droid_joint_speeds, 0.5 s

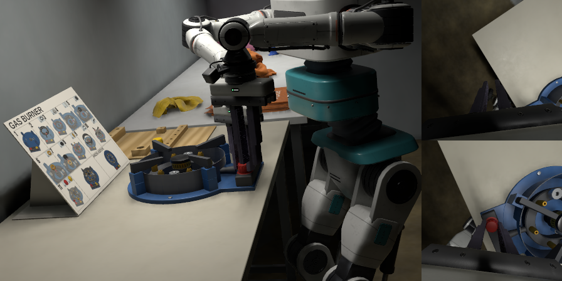R joints 93 -6 -103 88 -87 77 62, 362 103 59, 1 0 -100, 51 -86 0, 33. L joints 111 69 -105 96 -82 94 -116, 449 408 180, 0 0 -100, 61 -79 0, 21. Torso joints 348. Base. Camera 867 1587 587, -26 -92 -28, -94 31 -14

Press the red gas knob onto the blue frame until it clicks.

[0.04, 0.02, 0.03, 0.05, 0.02, 0.02, 0.02, 1.00, 0.01, 0.01, 0.00, 0.02, 0.00, 0.01, 0.01, 0.84, -0.001, 0.000, 0.000, 0.000]
